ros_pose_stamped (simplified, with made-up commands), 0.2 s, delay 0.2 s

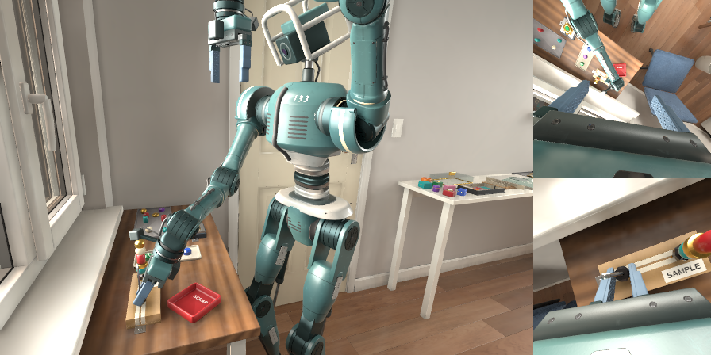R 573 -9 812, 45 -24 -86, -48 -88 -1, 24. L 351 36 1335, 0 0 -100, 0 100 0, 110. Base. Camera 751 637 1287, -64 -72 -26, -75 65 4
right_pose: {position: {x: 0.5733, y: -0.0087, z: 0.8122}, orientation: {x: 0.934, y: -0.240, z: 0.258, w: 0.060}}
right_gripper: {position: 0.0244}
left_pose: {position: {x: 0.3506, y: 0.0364, z: 1.3353}, orientation: {x: 0.001, y: -1.000, z: 0.000, w: 0.000}}
left_gripper: {position: 0.1100}
base: {forward: 0.0000, left: 0.0000, turn_left: 0.000}

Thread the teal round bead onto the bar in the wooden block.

right_pose: {position: {x: 0.5733, y: -0.0089, z: 0.8119}, orientation: {x: 0.934, y: -0.241, z: 0.258, w: 0.060}}
right_gripper: {position: 0.0352}
left_pose: {position: {x: 0.3506, y: 0.0365, z: 1.3352}, orientation: {x: 0.001, y: -1.000, z: 0.001, w: 0.000}}
